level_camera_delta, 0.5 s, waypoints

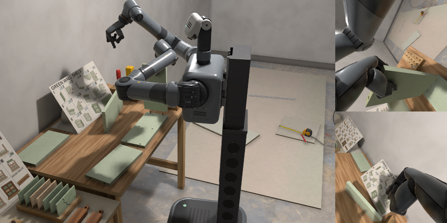R -297 645 1917, 0 100 1, -100 0 -7, 0, tips 24 44 81, 24 48 124, 6 44 75, -13 40 67. L -61 803 1901, -40 90 14, -39 -3 -92, 11, tips 17 -32 123, 25 -60 124, 6 -59 125, -14 -58 120. Base. Camera 1092, -1 48 88, 100 1 0

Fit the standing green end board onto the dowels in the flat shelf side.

R500500500t500501500i500499501m500500501r500500500 L504505501500505501489t507451468i498529484m500521488r501508497 B500500500
